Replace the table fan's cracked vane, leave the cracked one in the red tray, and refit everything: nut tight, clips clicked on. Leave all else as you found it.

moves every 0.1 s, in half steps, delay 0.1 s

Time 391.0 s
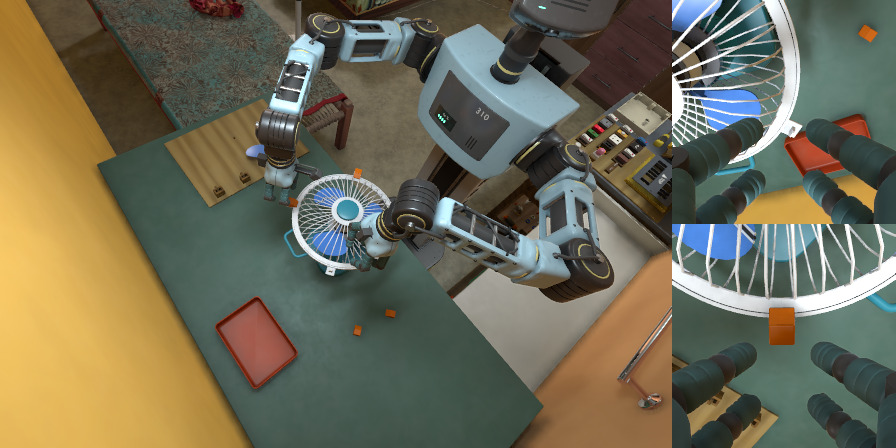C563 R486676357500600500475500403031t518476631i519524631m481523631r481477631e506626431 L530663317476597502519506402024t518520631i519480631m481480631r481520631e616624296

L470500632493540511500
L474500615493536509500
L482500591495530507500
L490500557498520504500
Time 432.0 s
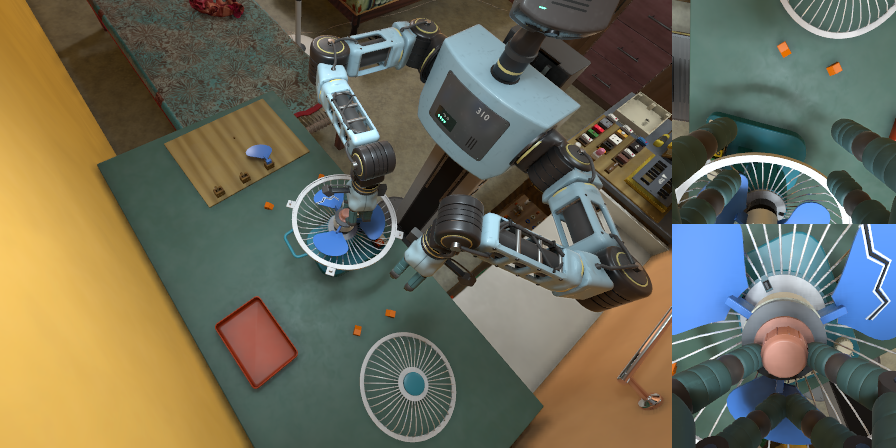C563 R531681347500600501488499599021t518482630i519519631m481507631r481495631e510631420 L558660304500600500431500427055t519535631i519464631m481464631r481536631e631623292

Rt500491500i500509500m500516499r500482499
Rt500491501m500515500r500483500
Rt500496501i500502500
R500500502500508500500t500502501i500497500
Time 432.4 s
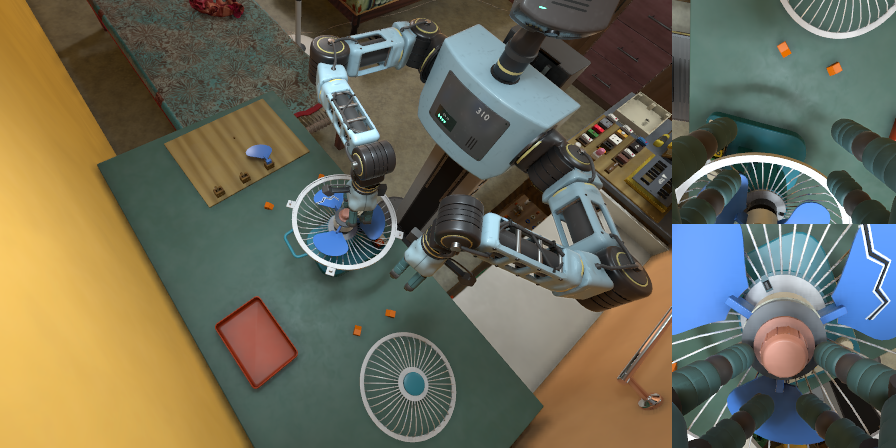C563 R531680347500600500488500599037t518474630i519527631m481518631r481482631e510631420 L558660304500600500431500427055t519535631i519464631m481464631r481536631e631623292

R500500496500550500500
R499500488500596500500e507494489
R494498485498630500500e508490485
R492498483498642502500e509492487
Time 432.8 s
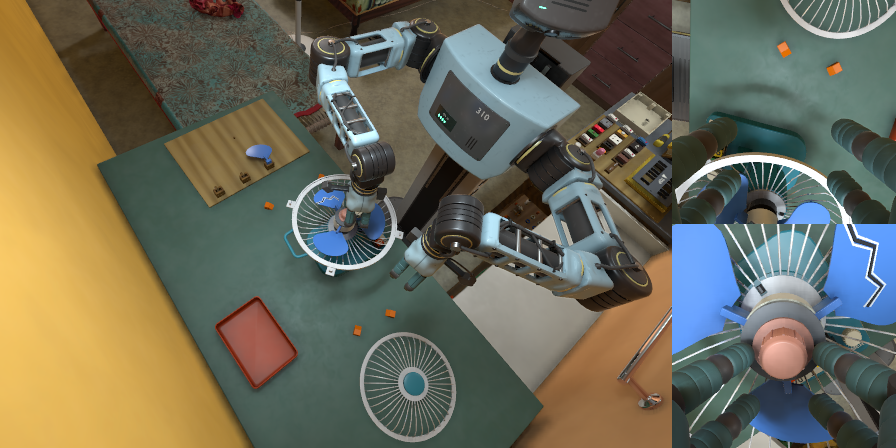C563 R531681346500600501514499599033t518475631i519524631m481524631r481476631e510631419 L558660305500600500431500427055t519535631i519464631m481464631r481536631e631623292

R488498485500644502500e509496487
R483498488500644500500e507496489
R479498492500646500500e505496491
R478498498500646500500e502494498
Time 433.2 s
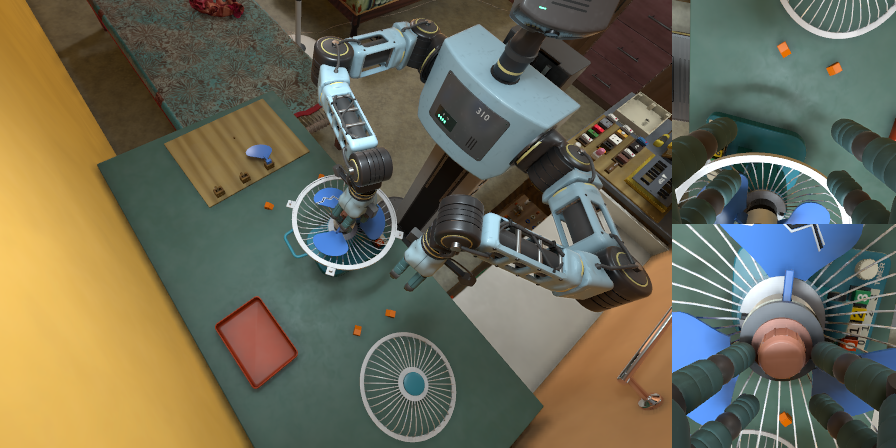C563 R529681343500600500585500553032t518475631i519524631m481524631r481476631e512630417 L558660304500600500431500427055t519535631i519464631m481464631r481536631e631623292

R478500504500646500500
R479500508498644500500
R481500512498644500500
R482498516500646500500e493494513
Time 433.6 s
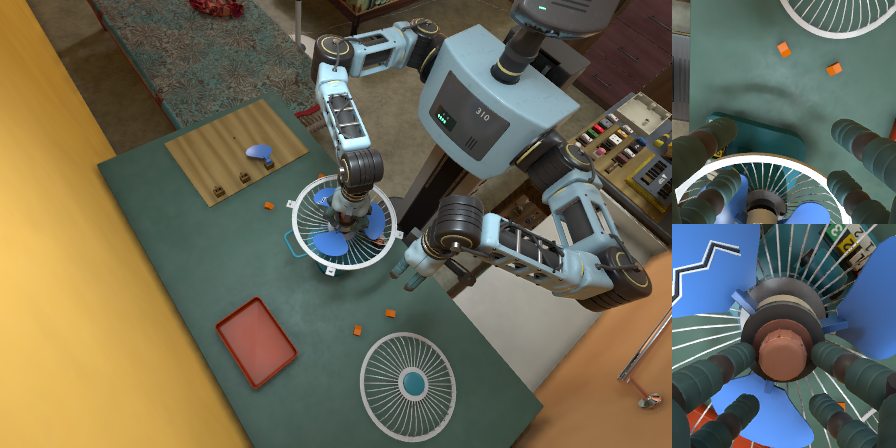C563 R525681342500600500595500468032t518475631i519524631m481524631r481476631e511629418 L558660304500600500431500427055t519535631i519464631m481464631r481536631e631623292

R486498522500646500500
R490498523500646500500
R495498525500646500500
R499498526500646500500e492492517
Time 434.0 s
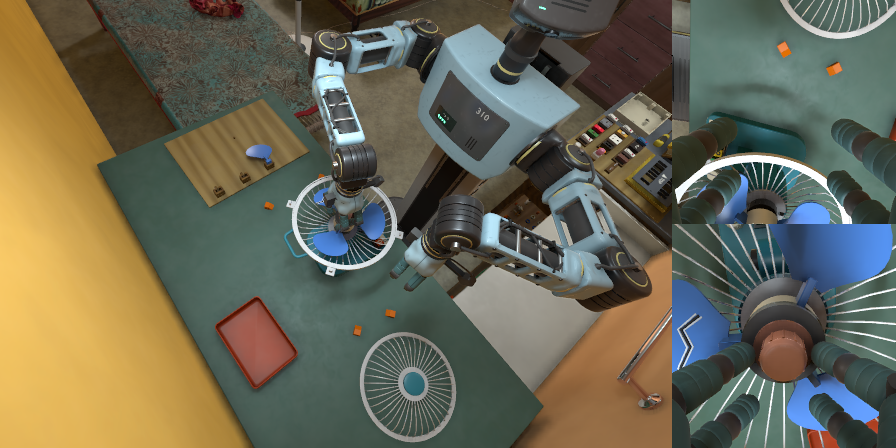C563 R522681345500600500534500406032t518475631i519524631m481524631r481476631e510628421 L558660304500600500431500427055t519535631i519464631m481464631r481536631e631623292

R505500526500646500500e494488515
R511500525500644500500e494488517
R514500521500646500500e496490515
R518498518500646500500e497492510
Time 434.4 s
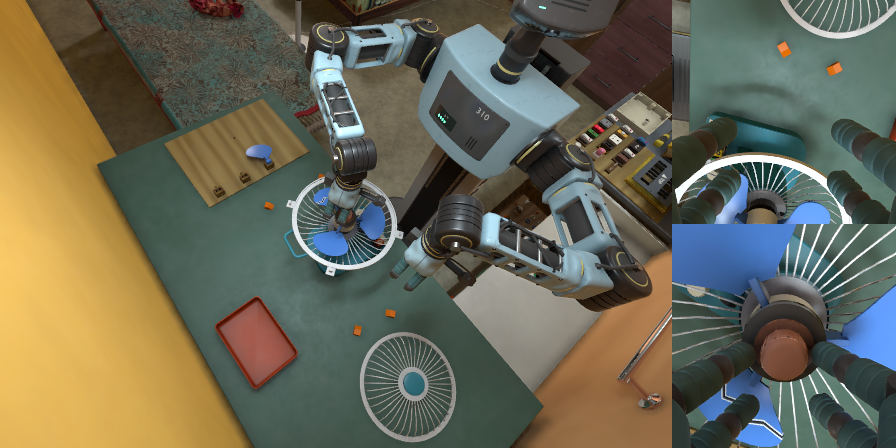C563 R523681349500600500449500414032t518475631i519524631m481524631r481476631e508627424 L558660305500600500431500427055t519535631i519464631m481464631r481536631e631623292

R522498514500646500500e500488504
R523498510500646500500
R523498504500646500500
R524498497500646500500
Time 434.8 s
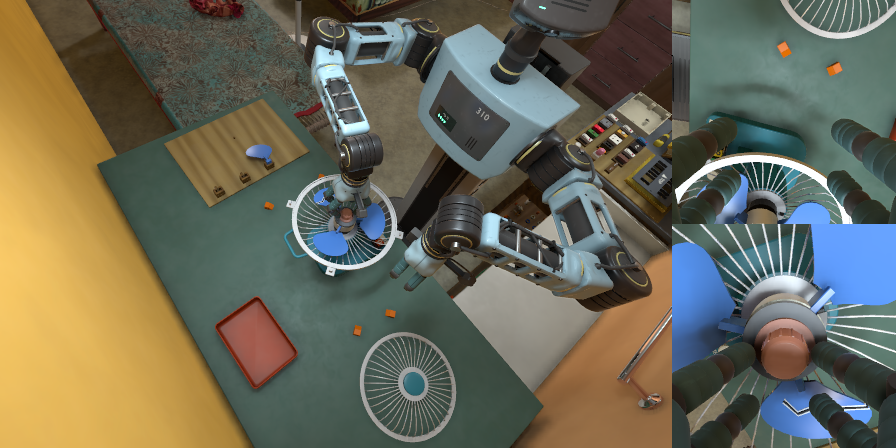C563 R526681351500600500401500486032t518475631i519524631m481524631r481476631e508625426 L558660305500600500431500427055t519535631i519464631m481464631r481536631e631623292

R521500494500646500500e509488487
R519500490500638500500t500506500i500496501m500495500r500506500e510486485
R513498493498596500500
R508498497498548500500t500506500i500495500m500495500r500506500
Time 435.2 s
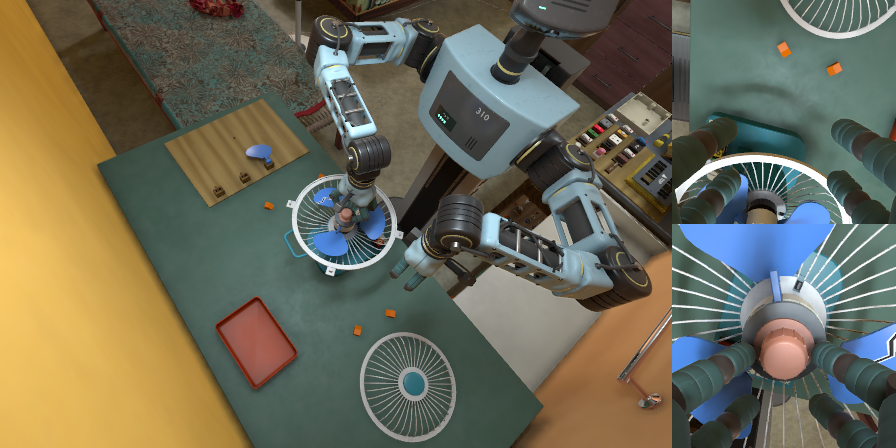C563 R530681350500600501426500567031t518477631i519523631m481523631r481477631e509623424 L558660304500600500431500427055t519535631i519464631m481464631r481536631e631623292

Rt500506500i500494500m500495500r500506500
Rt500500499i500499500m500495500r500506500
R500500504500500500500m500495500r500506500
Rt500500499i500499499m500495500r500506500
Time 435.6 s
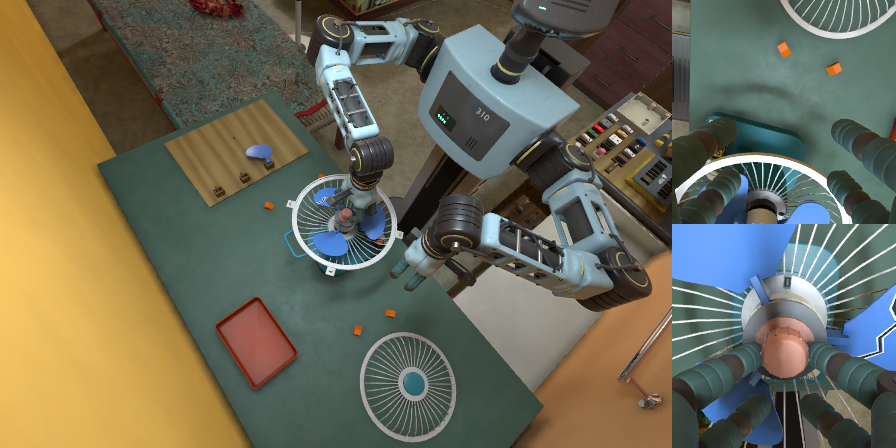C563 R531680349500600500442500581023t518481632i519521632m481517631r481484631e510622423 L558660304500600500431500427055t519535631i519464631m481464631r481536631e631623292

Rm500495500r500506500
Rt501500500m500495500r500506500
Rm500495500r500506500
Rm500495500r500505500
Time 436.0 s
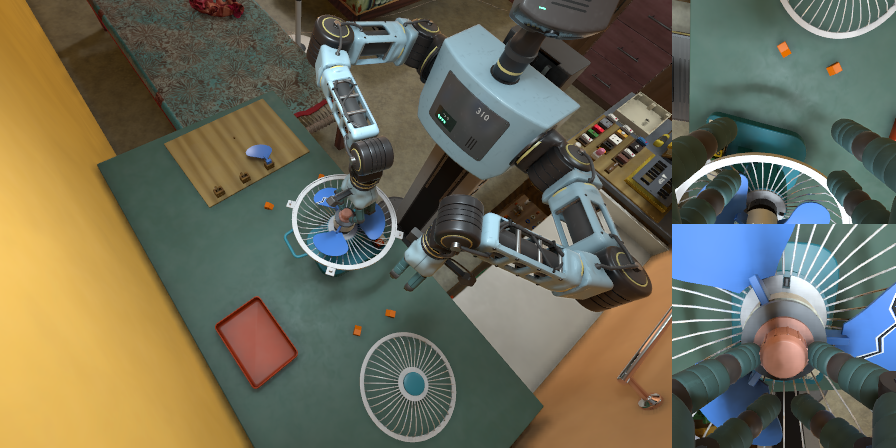C563 R531681349500600500442500581024t518480631i519521631m481511631r481491631e510622423 L558660304500600500431500427055t519535631i519464631m481464631r481536631e631623292

Rm500495500
Rt499506498i500490497m500491496r500509495
Rt499519492i500471486m500474483r500527482
Rt500529484i500457472m500461467r500539465
Rt500531482i500455467m500459462r500541461
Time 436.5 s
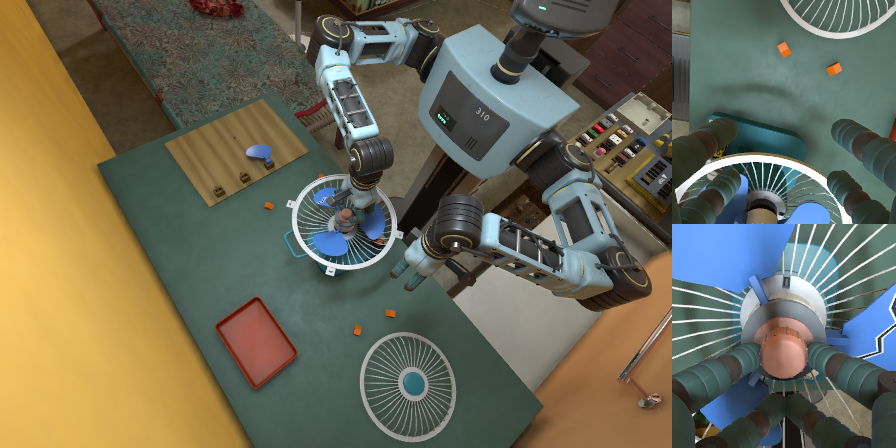C563 R531681349500600500442500581021t518482630i519519631m481506631r481496631e510622423 L558660304500600500431500427055t519535631i519464631m481464631r481536631e631623292

R500496504500492500500m500460464
R495496509500452500500r500540462
R489496513500404500500
R483496514498370500500e491510513
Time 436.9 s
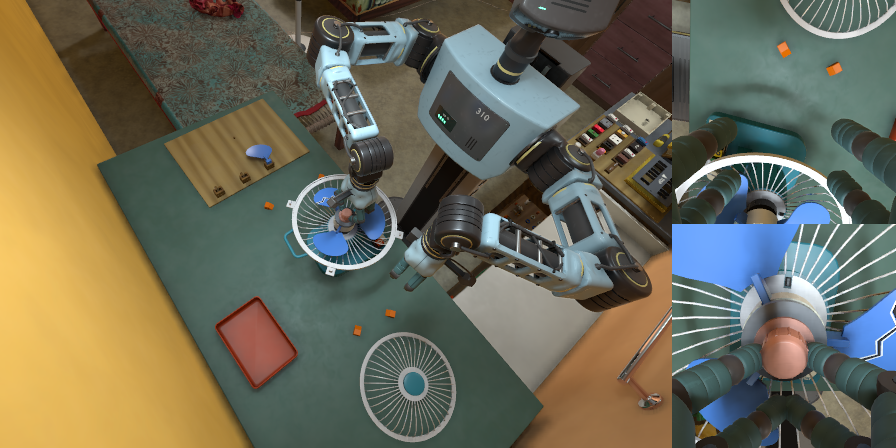C563 R530681350500600501435500576019t518483629i519518631m481506630r481497630e509622423 L558660304500600500431500427055t519535631i519464631m481464631r481536631e631623292

R479496512498358500500e491512513
R479496506500356500500e495508509
R478494500500354500500e496512504
R479494496500354498500e500512496
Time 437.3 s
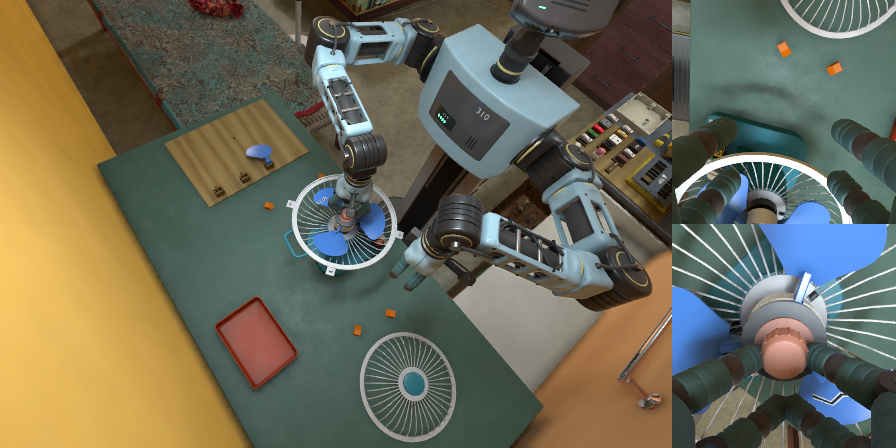C563 R527681351500600500400500505019t518483629i519518631m481506630r481497630e508624426 L558660305500600500431500427055t519535631i519464631m481464631r481536631e631623292

R481494492500354498500e501512492
R484494486500354500500e504510485
R488494483498354500500e506508481
R494494481498354500500e508508479
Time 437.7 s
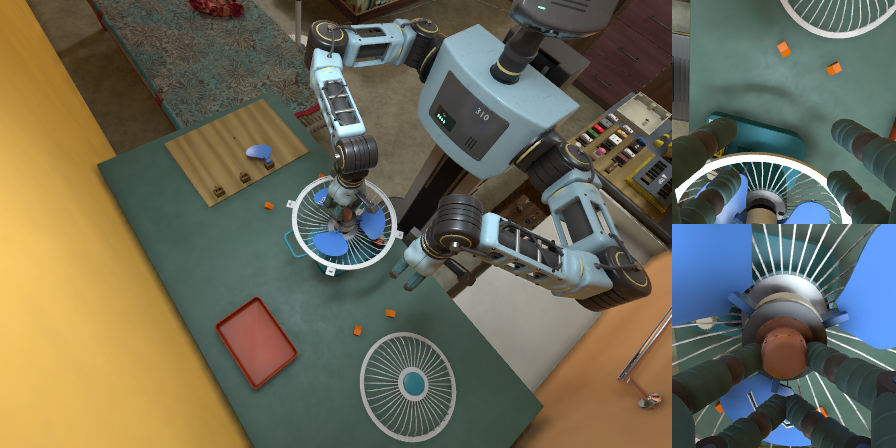C563 R523681350500600501433500425019t518483629i519518630m481506630r481497630e508626425 L558660305500600500431500427055t519535631i519464631m481464631r481536631e631623292

R498494480500354498500e510510477
R504494479500354498500e511506475
R510494479500354500500e512508477
R514494482500354500500e512504479
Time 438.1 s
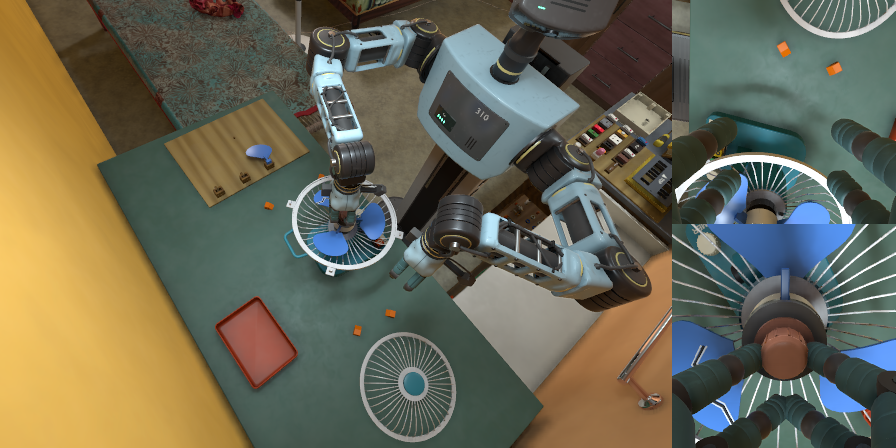C563 R522681346500600500516500401019t518483629i519518631m481506630r481497630e509628422 L558660304500600500431500427055t519535631i519464631m481464631r481536631e631623292

R519492486500354500500e512502479
R521492490500354500500
R525492493500354500500
R526492499500354500500
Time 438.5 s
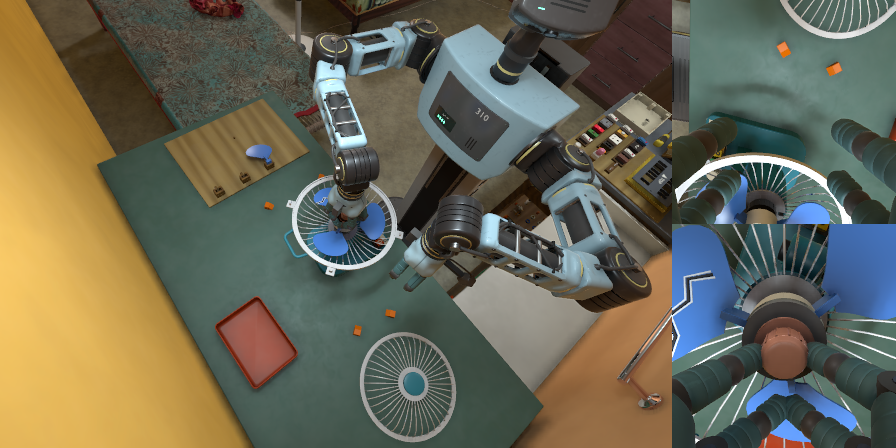C563 R524681342500600500587500450019t518483629i519518631m481506630r481497630e511629418 L558660304500600500431500427055t519535631i519464631m481464631r481536631e631623292

R527492505500354500500e505502489
R525492509500354500500e502498498
R524492515500354502500e500500498
R520492520500354502500t500529484i499455467e497502506
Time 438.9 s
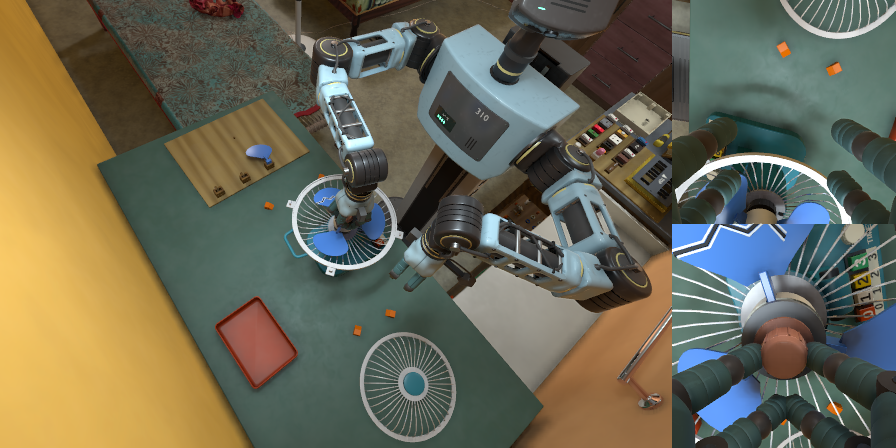C563 R528680342501600500593500536019t518483629i519518630m481506630r481497630e511630417 L558660304500600500431500427055t519535631i519464631m481464631r481536631e631623292

R517492522500354502500e495504509
R511492525502356500500e495502509
R507492525500364500500e493502511
R502492520500404500500
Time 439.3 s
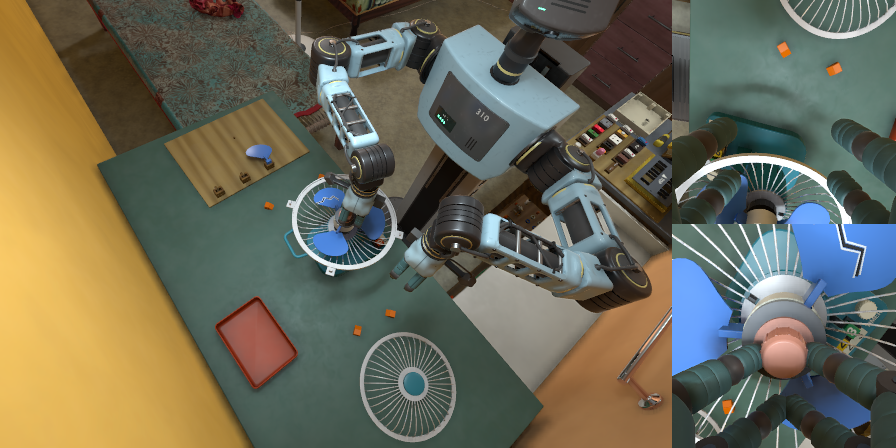C563 R531680345500600500531500595019t518483629i519518631m481506630r481497630e510631419 L558660304500600500431500427055t519535631i519464631m481464631r481536631e631623292

R501492512500450502500
hold
hold
Ri499456466
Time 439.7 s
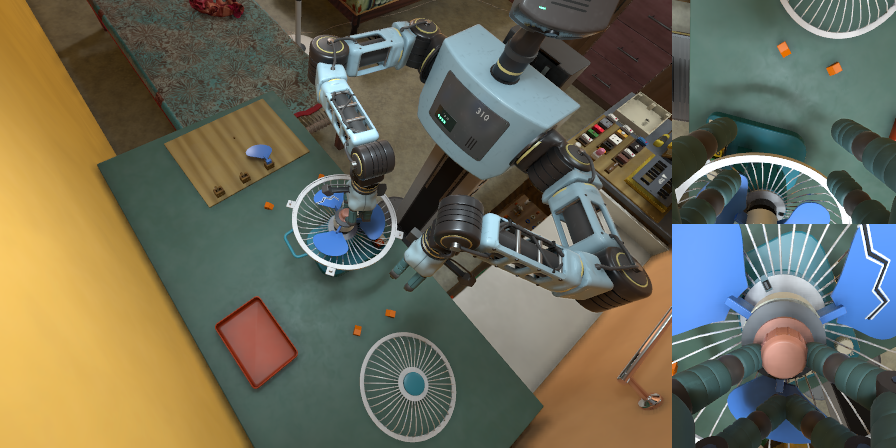C563 R531680347501600501488499599019t518483629i519518631m481506630r481497630e510631420 L558660304500600500431500427055t519535631i519464631m481464631r481536631e631623292

Rt500523489i499463478m500467475r500533474
Rt500508497i500486495m500487493r500513493
Rt500499500i500501500m500501500r500499500
Rt500497500i500503500m500503500r500497500
Rt500496500i500505500m500505500r500495500
Rt500491500i500508499m500515500r500483500
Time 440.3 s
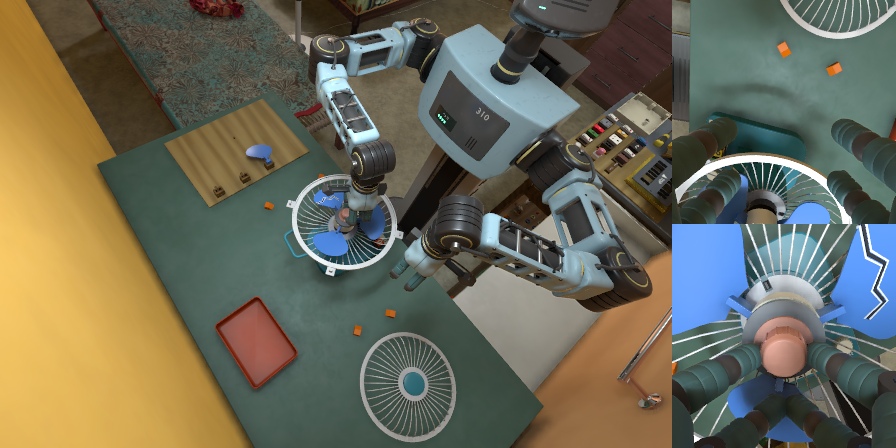C563 R531680347500600501489500599024t518480630i519520631m481508631r481494631e510631420 L558660304500600500431500427055t519535631i519464631m481464631r481536631e631623292

Rt500491501i500506500m500515500r500483500
Rt500496501i500501500
R500500502500508500500t500503501m500506500r500493500
R500502496500548500500
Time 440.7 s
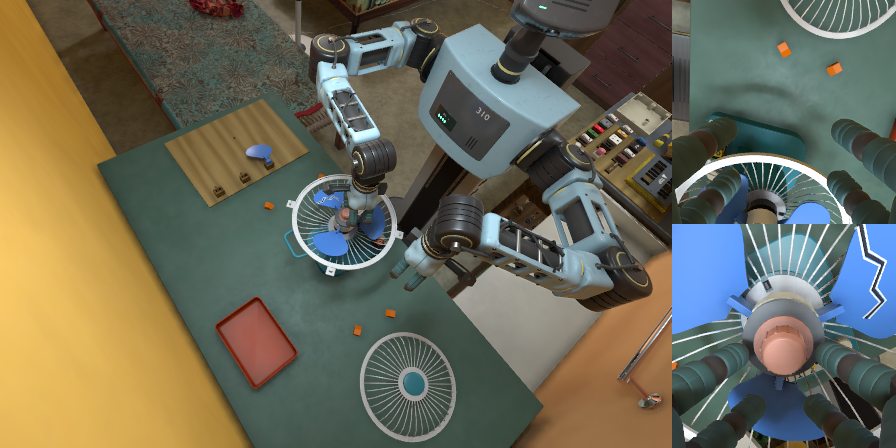C563 R531679347500600500489500599039t518471631i519526631m481522631r481479631e510630420 L558660304500600500431500427055t519535631i519464631m481464631r481536631e631623292

R499504488498596500500
R496504484498630500500e508496485
R492502483500642500500e509496487
R486500485500644500500e509492487
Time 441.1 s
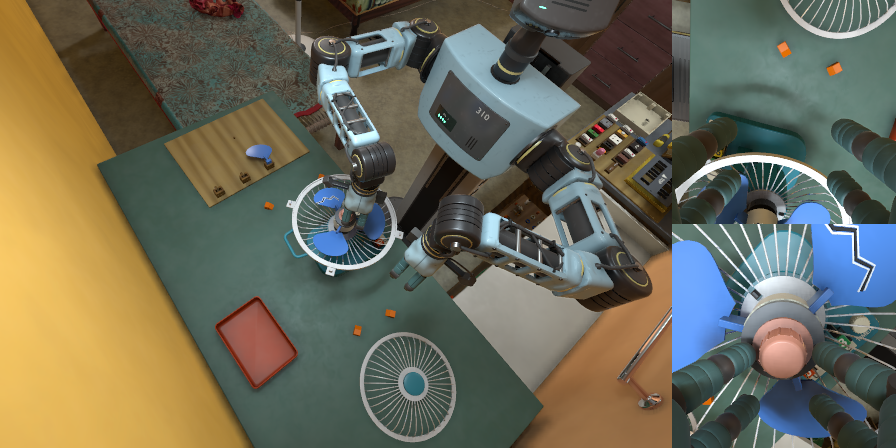C563 R531680345500600500534500594032t518476631i519525631m481524631r481476631e511631419 L558660304500600500431500427055t519535631i519464631m481464631r481536631e631623292

R483498488500644500500e507494489
R479498492500646502500
R478498498500646500500
R478500502498646500500
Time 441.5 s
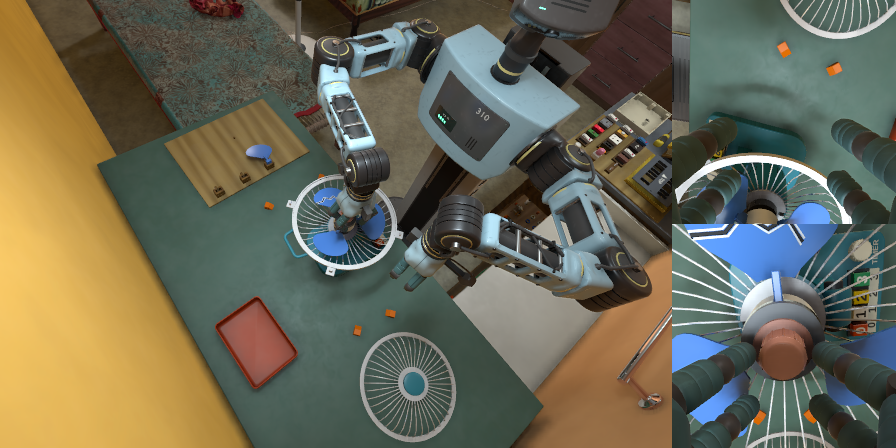C563 R528680342500600500594500533032t518476631i519524631m481524631r481476631e512629417 L558660304500600500431500427055t519535631i519464631m481464631r481536631e631623292

R479500508498644500500e495496509
R479498512500644502500e495492511
R482498518500646500500e493488513
R486498522500646500500
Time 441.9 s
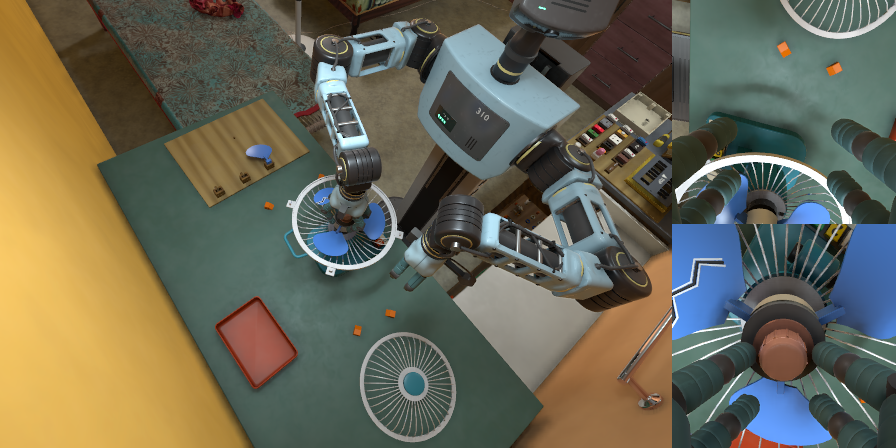C563 R524680343500600500585500448032t518476631i519524631m481524631r481476631e511629418 L558660304500600500431500427055t519535631i519464631m481464631r481536631e631623292

R490498523500638500500t500505500i500495500m500496500r500505500
R494498517500596500500
R499498510500548500500t500505500m500496500
R500500504t500505500i500495500m500496500r500505500
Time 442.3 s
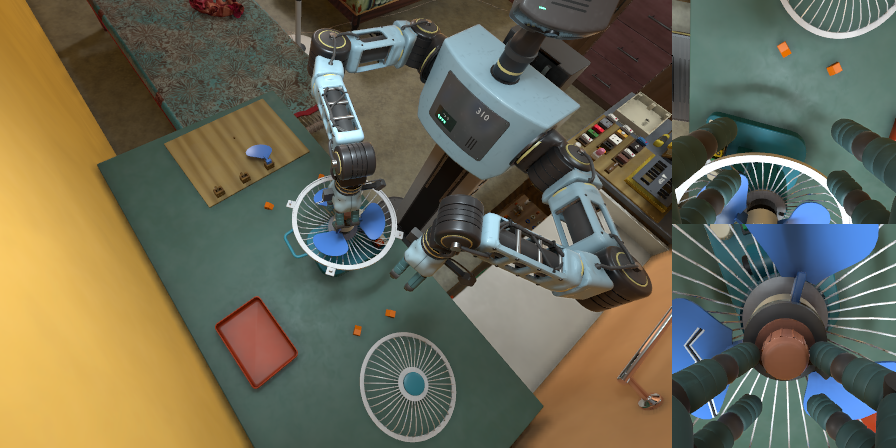C563 R522680346500600500522500402026t518479631i519522631m481522631r481479631e509628421 L558660305500600500431500427055t519535631i519464631m481464631r481536631e631623292

Rt500501500i500501500m500496500r500505500
Rm500496500
Rm500496500r500505500
Rm500496500r500505500
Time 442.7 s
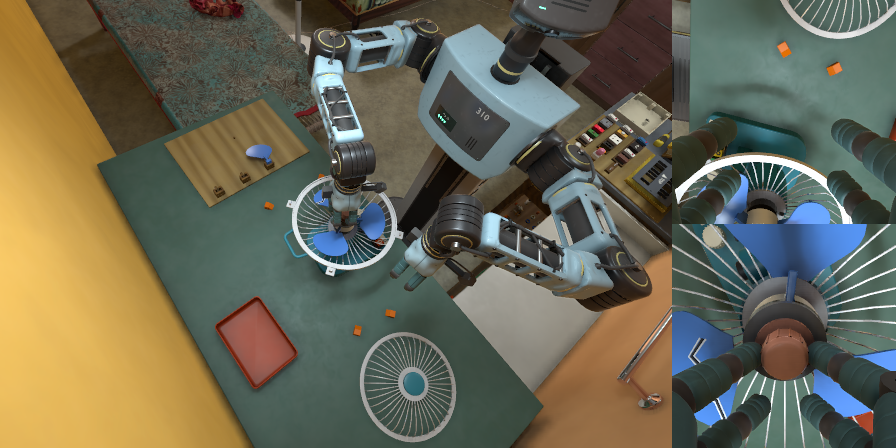C563 R522680346500600500515500401024t518481632i519521631m481517631r481484631e509628422 L558660305500600500431500427055t519535631i519464631m481464631r481536631e631623292

Ri500499500m500496500
Rm500496500r500505500
Rm500496500r500505500
Rm500496500
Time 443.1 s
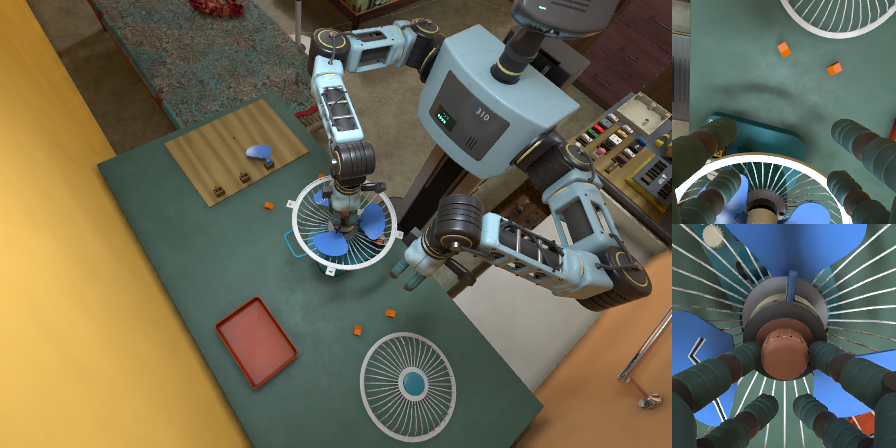C563 R522680346500600500515500401024t518481631i519521631m481513631r481489631e509628422 L558660305500600500431500427055t519535631i519464631m481464631r481536631e631623292

Rm500501500r500505500
Rt500507498i500491497m500493497r500508497
Rt500520492i500472488m500475486r500524485
Rt500530484i500458474m500462471r500536470
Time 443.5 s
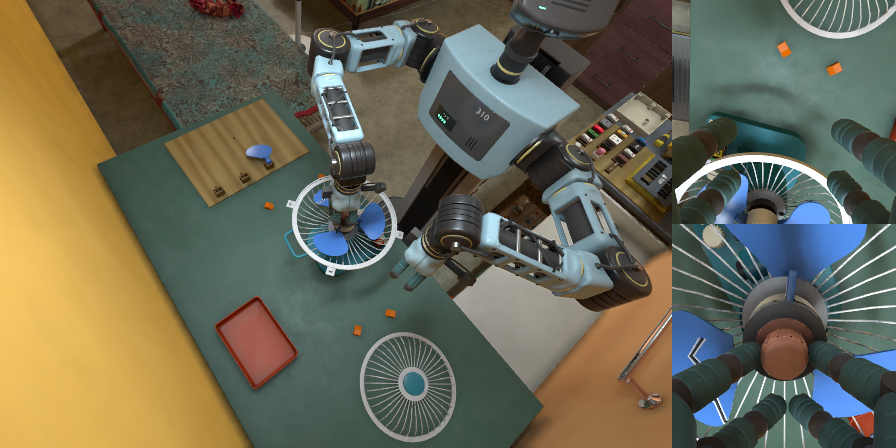C563 R522680346500600500515500401023t518481631i519520631m481510630r481495631e509628422 L558660305500600500431500427055t519535631i519464631m481464631r481536631e631623292

R502498502500494500500t500532480i500455468m500461466r500537465
R504498496500452500500t500532481m500461466r500537465
R507496487500404500500
R512496483500370500500e510504483
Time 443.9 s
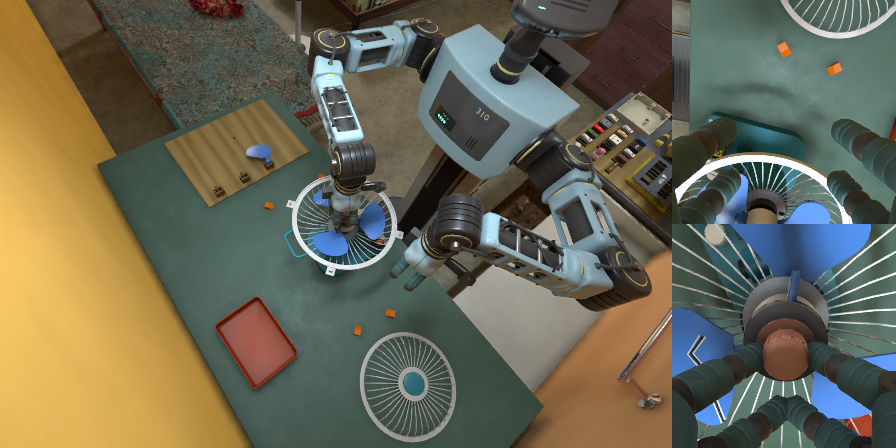C563 R522681346500600500523500403019t518484630i519519631m481506629r481497629e510628421 L558660305500600500431500427055t519535631i519464631m481464631r481536631e631623292

R516496484500358500500i500455467e512498479
R521494488500356500500e510500483
R525494491500354500500e509500487
R526494497500354498500
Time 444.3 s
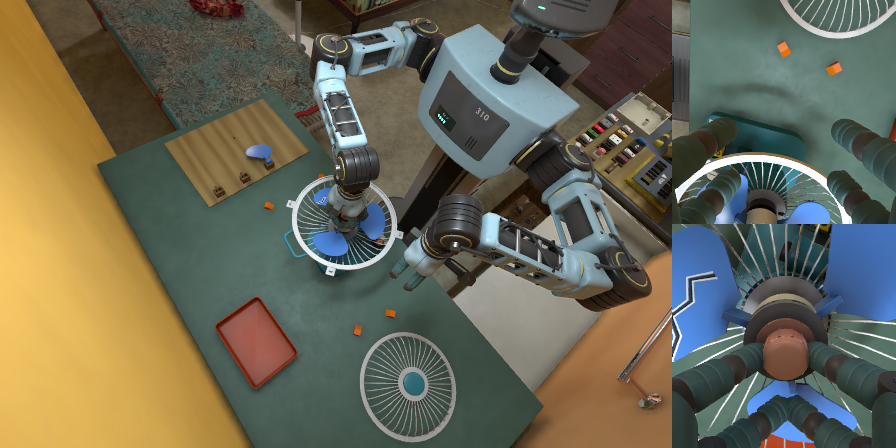C563 R524680343500600500587500451019t518484630i519519631m481506629r481497629e511629418 L558660304500600500431500427055t519535631i519464631m481464631r481536631e631623292

R526494503500354500500
R527494509500354500500
R526494513500356500500e498500504
R522492520500356500500
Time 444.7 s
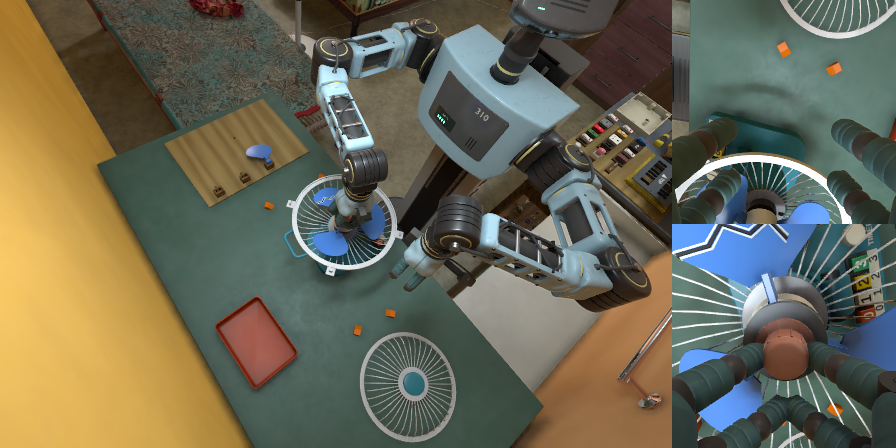C563 R528680342500600500593500537019t518484630i519519631m481506629r481497629e512630417 L558660304500600500431500427055t519535631i519464631m481464631r481536631e631623292

R519492522500354500500
R513492527500354500500
R509492527500362500500e492502515
R504492522500404500500
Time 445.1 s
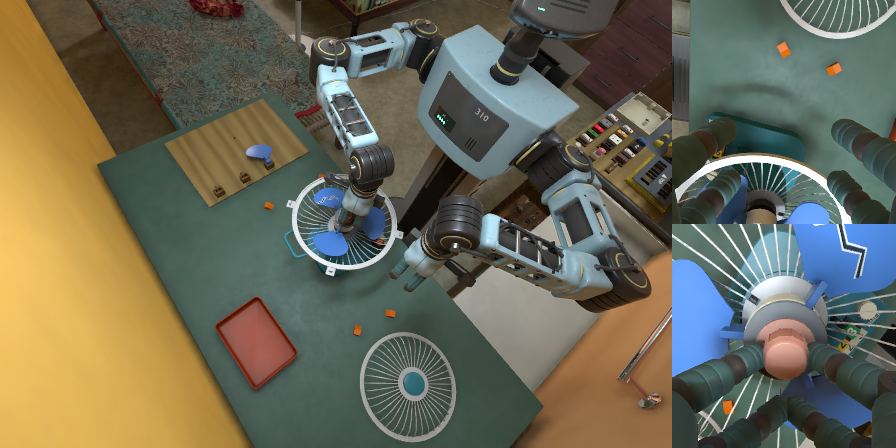C563 R531680345500600500530500595019t518484630i519519631m481506629r481497629e510631419 L558660304500600500431500427055t519535631i519464631m481464631r481536631e631623292

hold
hold
R503492506500498502500
hold
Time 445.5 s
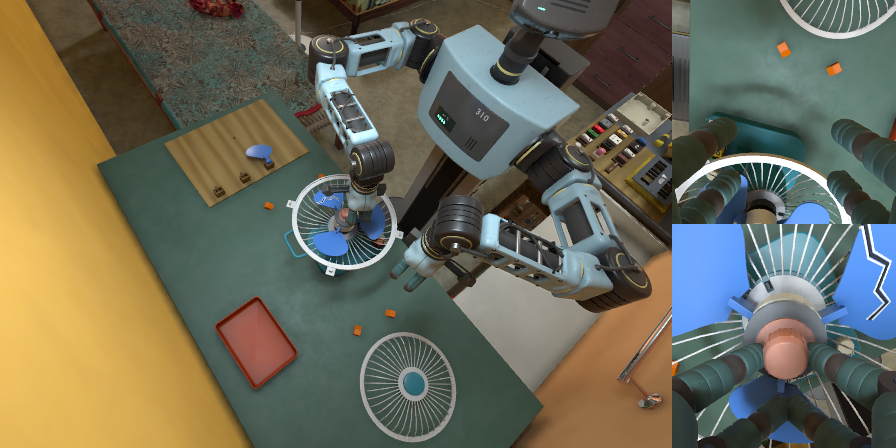C563 R531680347501600500488500599019t518484630i519519631m481506629r481497629e510631421 L558660304500600500431500427055t519535631i519464631m481464631r481536631e631623292

Rt500524488i500463478m500469477r500530476
Rt500509497i500486495m500488494r500512494
Rt500499500i500501500m500501500r500499500
Rt500497500i500503500m500503500r500497500
Rt500496500i500505500m500505500r500495500
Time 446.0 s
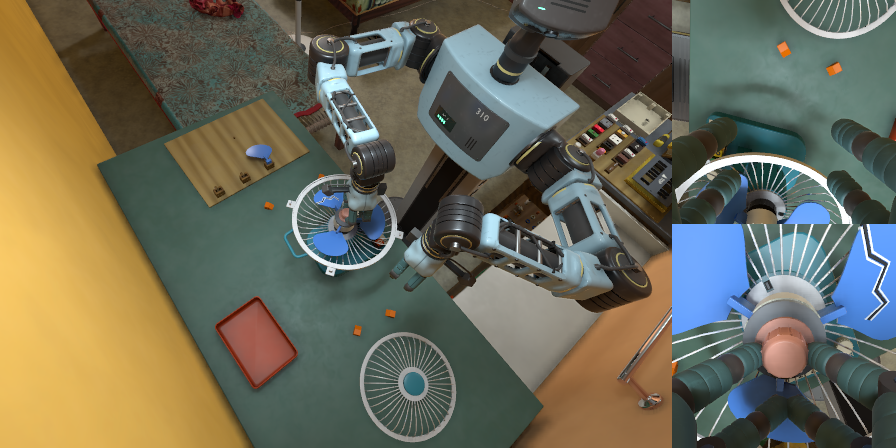C563 R531680347500600500488500599023t519481631i519520631m481508630r481496630e510631420 L558660304500600500431500427055t519535631i519464631m481464631r481536631e631623292

Rt500492500i500509500m500513501r500483501
Rt500492500i500506500m500513501r500483501
Rt500496500i500501500m500511501r500486501
R498502502500508500500t500501500i500498500
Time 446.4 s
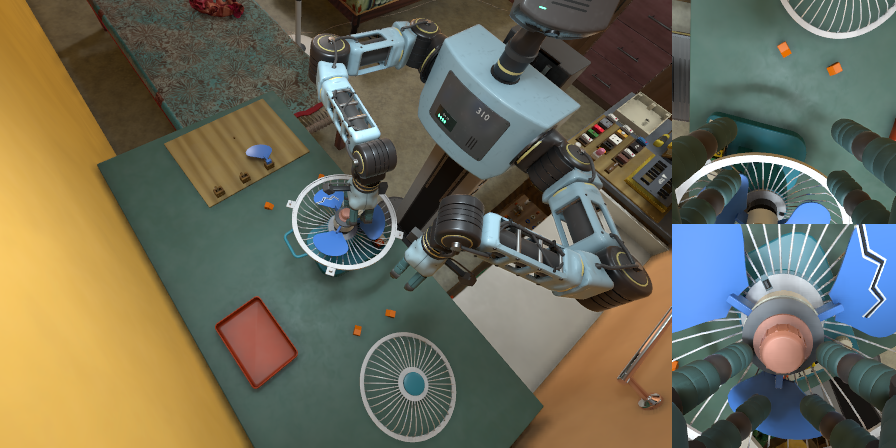C563 R532679347500600500489500599038t519473631i519527631m481520630r481481631e510630420 L558660305500600500431500427055t519535631i519464631m481464631r481536631e631623292

R500502496500548500500t500503500i500497500r500496500
R499504490500596500500
R496504484500630500500e508500485
R492502483500642500500e509494487
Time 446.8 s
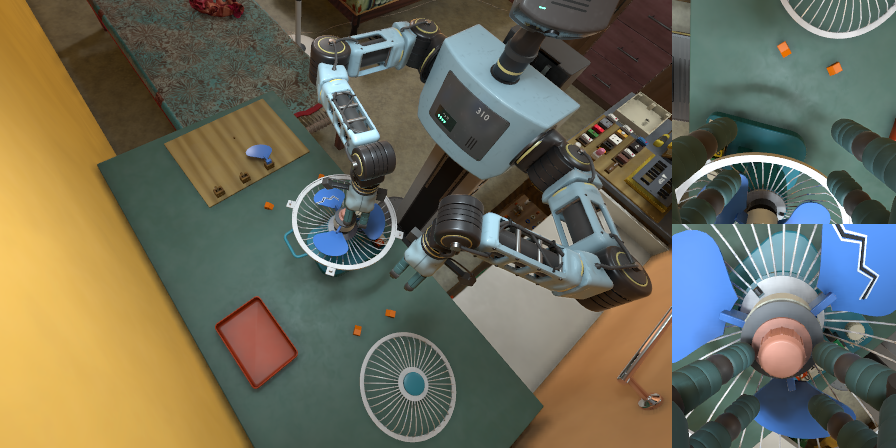C563 R531680346500600500524500597033t519475631i519525631m481523631r481476631e510631420 L558660305500600500431500427055t519535631i519464631m481464631r481536631e631623292

R486500485500644500500e508494485
R483498488500644502500e507492491
R479498492498646502500
R479498496498646502500
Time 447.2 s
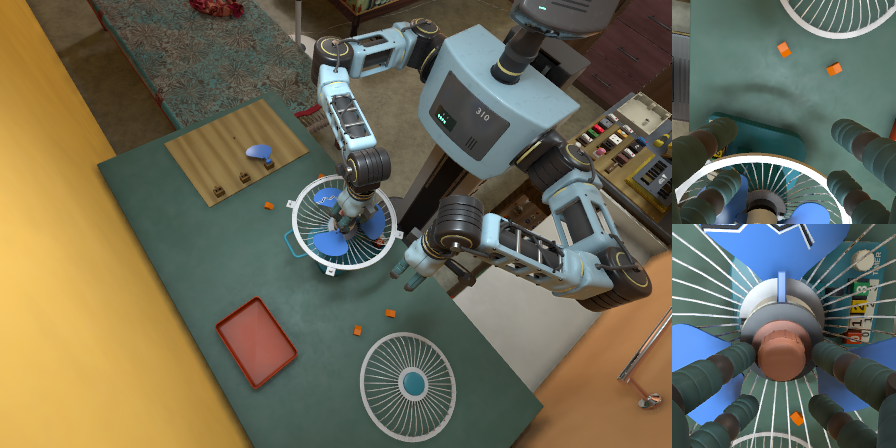C563 R529680343500600501590500544032t519476631i519524631m481523631r481476631e512630417 L558660304500600500431500427055t519535631i519464631m481464631r481536631e631623292

R478498502500646500500
R479498508500644500500e497496506
R479500514500644500500e493494513
R482500518500646500500e492490517
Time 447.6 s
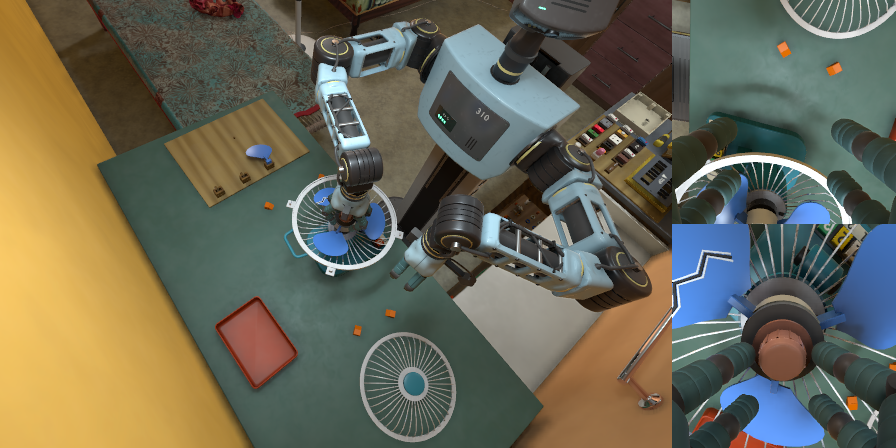C563 R525680343500600500591500458032t519476631i519524631m481524631r481476631e511630418 L558660304500600500431500427055t519535631i519464631m481464631r481536631e631623292

R486500522500646500500
R490498521500638500500t500504500i500495500m500496500r500504500
R494498517500596500500
R499498510500548500500t500504500i500495500r500504500
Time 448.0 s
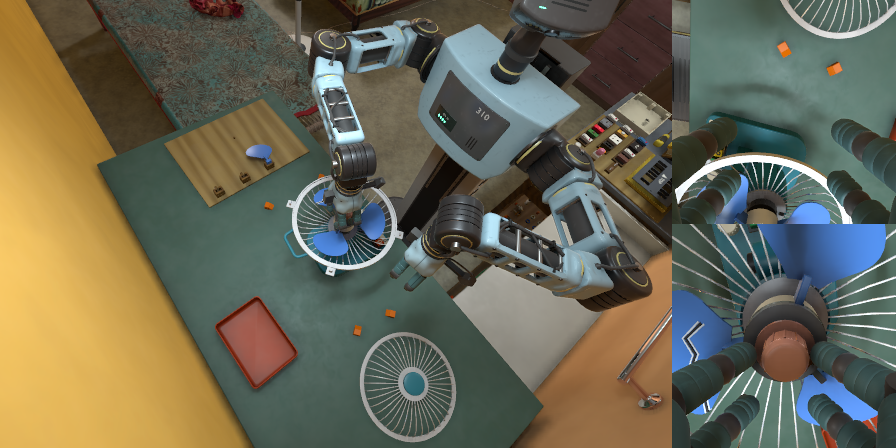C563 R522680346500600500527500404029t519477631i519522631m481522631r481477631e510628421 L558660305500600500431500427055t519535631i519464631m481464631r481536631e631623292

Rt500504500i500498500m500496500r500504500
Rt500504500i500501500m500496500r500504500
Rt500504500r500504500
Rt500499500m500496501r500504501
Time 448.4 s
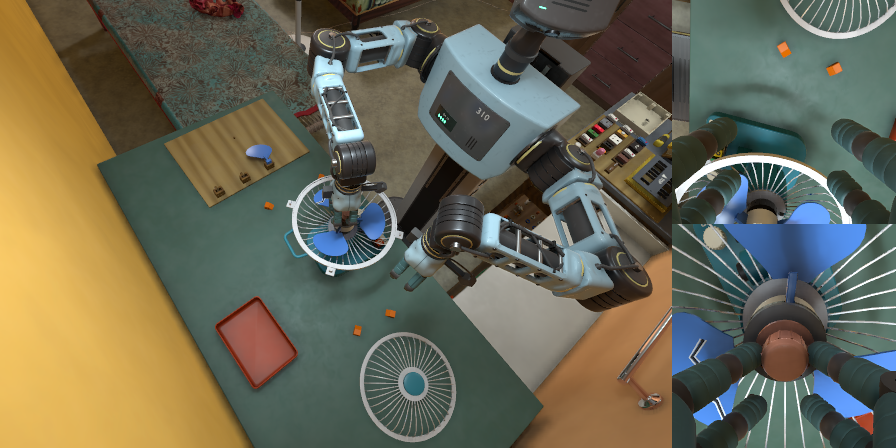C563 R522680346500600500515500401024t519481631i519521631m481518631r481482631e509628422 L558660304500600500431500427055t519535631i519464631m481464631r481536631e631623292

Ri500499500m500496501r500504501
Ri500499500m500496500r500504500
Rm500495500r500506500
Rm500494500r500506500
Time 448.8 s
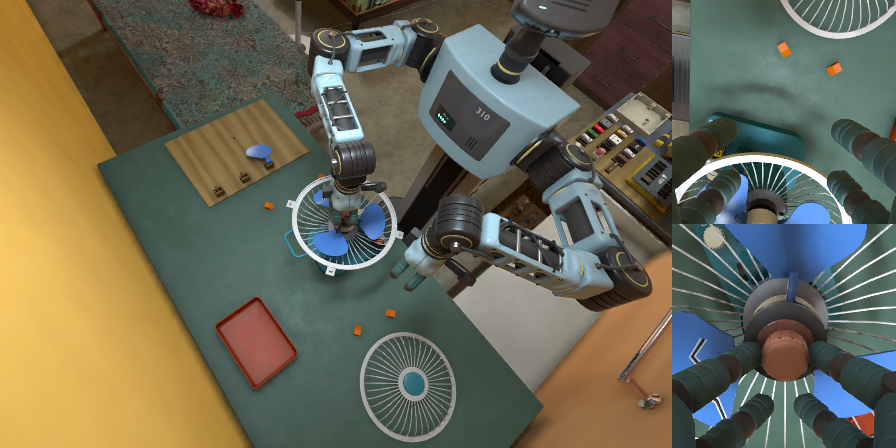C563 R522680346500600500515500401025t519480631i519522631m481514631r481486631e509628422 L558660304500600500431500427055t519535631i519464631m481464631r481536631e631623292

Rr500505500
Rm500495500r500506500
Ri500499500r500504500
Rt500513495i500479492m500482490r500518490
